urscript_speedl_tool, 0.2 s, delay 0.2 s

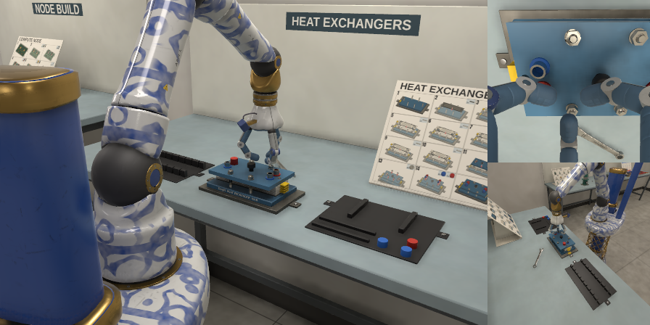R 51 400 1073, 0 100 1, -39 -1 92, 26, tips 0 -21 132, 18 10 132, -18 11 132. Base. Camera 496, 0 35 94, 100 1 0

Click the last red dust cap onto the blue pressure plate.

speedl(in_tool([-0.119, -0.267, 0.006, 0.00, 0.00, 0.00]), a=5)
rq_move(207)
set_thumb([0.000, 0.000, 0.000])
set_index([0.000, 0.000, 0.000])
set_middle([0.000, 0.000, 0.000])
set_base([0.000, 0.000, 0.00])
